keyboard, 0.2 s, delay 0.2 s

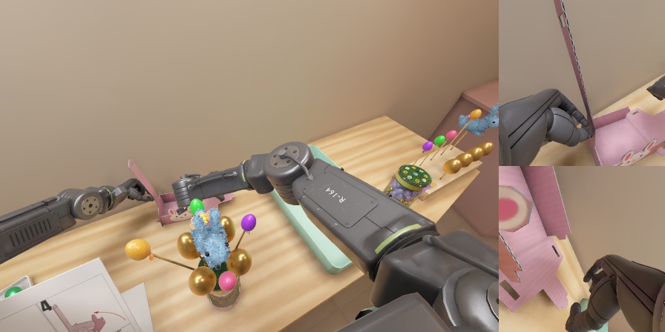R -92 607 472, 58 80 16, -26 0 96, 23, tips 13 14 91, 13 63 92, 6 37 59, -8 35 51, -18 34 46. L -306 561 414, 56 82 15, 26 0 -97, 0, tips 13 -31 105, 13 -48 106, 5 -37 62, -9 -34 55, -18 -33 50. Base. Head -21 46. Camera 669, 0 72 70, 100 0 0

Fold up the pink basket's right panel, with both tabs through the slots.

R> d9 w2 k2 j8 x1 ring 0 0 1 little -1 0 1
